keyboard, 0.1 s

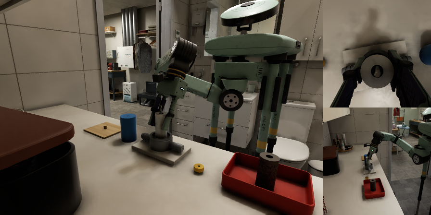R -4 198 542, -31 91 -29, -69 0 72, 37. Base. Camera 297, 0 26 97, 100 0 0

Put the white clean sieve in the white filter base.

> z11
